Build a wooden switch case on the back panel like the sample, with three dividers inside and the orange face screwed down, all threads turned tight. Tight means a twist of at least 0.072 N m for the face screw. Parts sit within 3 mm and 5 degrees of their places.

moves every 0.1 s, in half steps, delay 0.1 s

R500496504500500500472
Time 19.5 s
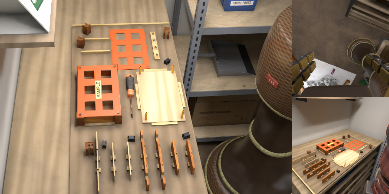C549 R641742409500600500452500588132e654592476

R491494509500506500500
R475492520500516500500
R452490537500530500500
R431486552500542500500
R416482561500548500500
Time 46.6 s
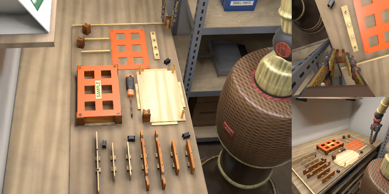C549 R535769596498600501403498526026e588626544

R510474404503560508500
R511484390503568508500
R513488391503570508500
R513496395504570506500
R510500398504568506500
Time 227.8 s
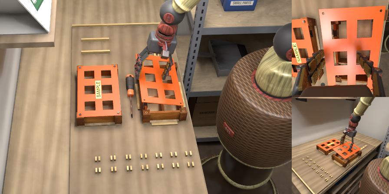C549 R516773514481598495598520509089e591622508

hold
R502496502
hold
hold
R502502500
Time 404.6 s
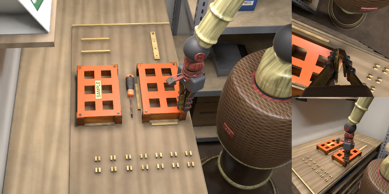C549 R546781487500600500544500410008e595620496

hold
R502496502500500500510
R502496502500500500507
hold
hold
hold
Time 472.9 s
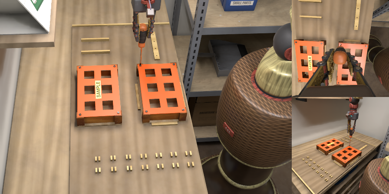C549 R505742538498600507600501505031e592616512

hold
hold
R498502500498548502500
R496502500500586502500
R496502500500564502500
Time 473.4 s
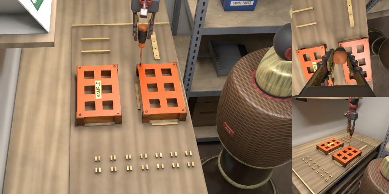C549 R505742538500600507597502477031e590617512

R500502500500524502500
hold
hold
R500502502500548502500
R498502502500586502500
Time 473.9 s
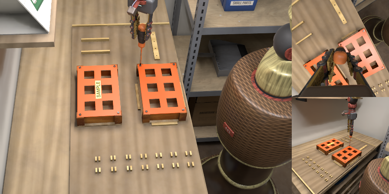C549 R504742539502600507585502448031e589617513

R498502502500564502500
R502502500500524502500
hold
hold
R502490498500498502500
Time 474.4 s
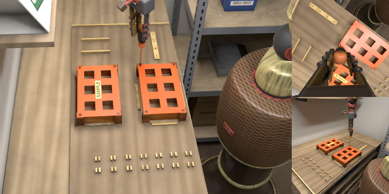C549 R504742539504600506568502426031e588618513

R502482500500494502500
R502480500
hold
R504494498
hold
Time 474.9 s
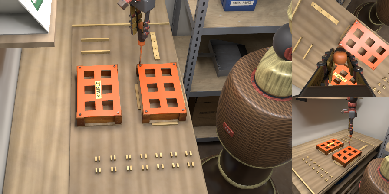C549 R504740539503600506569503428031e590617513

R504496498500496500500
R509494491500476500500
R515492483500452500500
R522488475500426500500
R524486469500408500500
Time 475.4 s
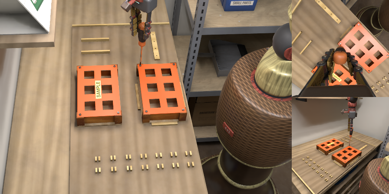C549 R506739537501600507586502448031e594615511

R526488468500398500500
R526490468500394498500
R524490469498394498500
R524490469498394498500
R528490464498394500500
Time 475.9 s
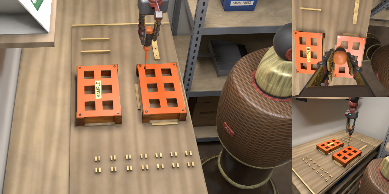C549 R512737528495600505591502542031e603612508

R533490458500394500500
R533492456500394500500
R531494460500394498500
R528498464498394498500
R528498466498394498500
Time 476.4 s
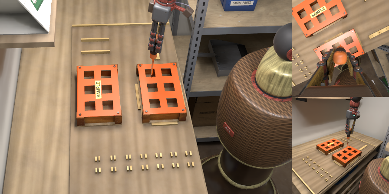C549 R519736517493600499514502599031e612610505

R528498466498394500500
R528496466500394500500
R528496464500394500500
R528496464498394500500
R528498466498394500500
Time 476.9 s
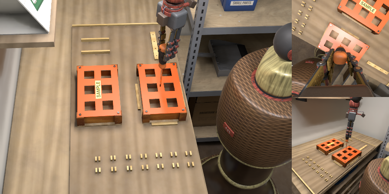C549 R526736507497600494424502565031e616610504

R528498468500394500500
R528498466500394500500
R528496466498394498500
R528498468498394498500
R528498468498394500500
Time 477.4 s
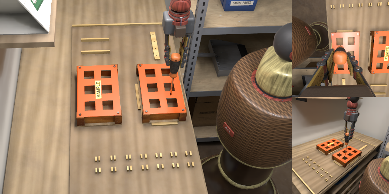C549 R533736497504600495405503470031e618610502

R528498466498394500500
R528498466498394500500
R526500468498396500500
R524502471498404500500
R517508479498430500500
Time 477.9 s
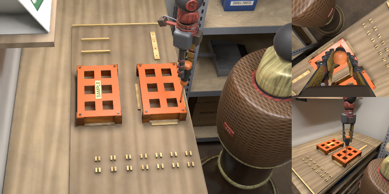C549 R541737487507600501481503402031e622610502

R511514489498458500500
R506510496500480500500
hold
hold
hold
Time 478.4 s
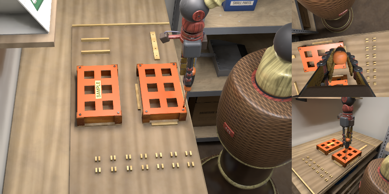C549 R542739485506600503501503400031e622610501

hold
hold
R500498504
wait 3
R502500502498500500500
R502506502498500502500
